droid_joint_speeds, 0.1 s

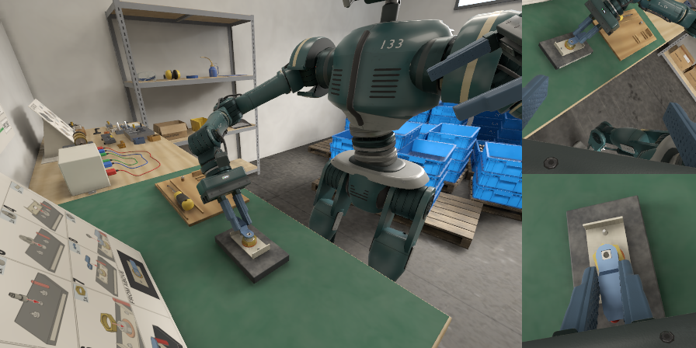R joints 60 35 -73 89 -86 60 -48, 483 -39 66, -1 63 -78, 100 1 0, 19. L joints 8 55 40 140 -61 92 13, 283 230 350, 34 -76 -55, -75 -57 34, 110. Torso joints 460. Base. Camera 716 337 388, -56 -72 -42, -78 63 -3

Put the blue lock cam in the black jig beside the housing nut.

[0.00, -0.01, 0.00, -0.03, 0.03, 0.03, -0.01, 1.00, 0.00, 0.00, 0.00, 0.00, 0.00, 0.00, 0.00, 0.00, 0.000, 0.000, 0.000, 0.00]
